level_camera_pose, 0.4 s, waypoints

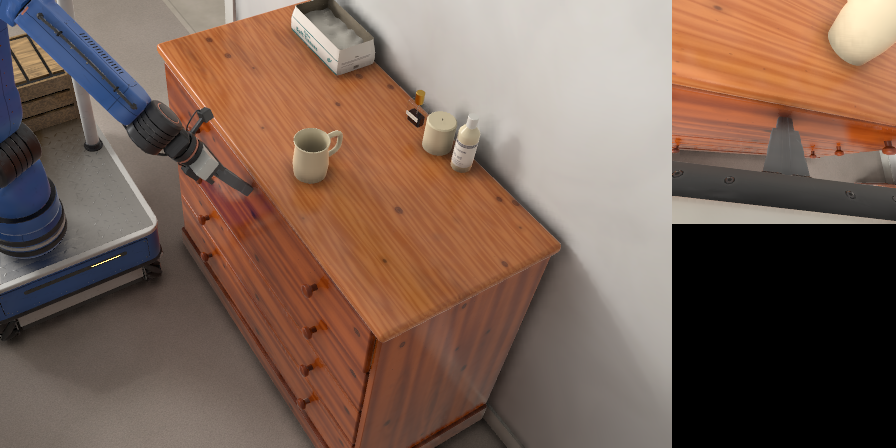R -113 1310 1248, 66 74 12, 45 -27 -85, 0. Camera 1427, 5 75 66, 100 -7 0
R472828562566574512545473415000

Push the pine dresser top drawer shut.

R473827564567573514546474415000
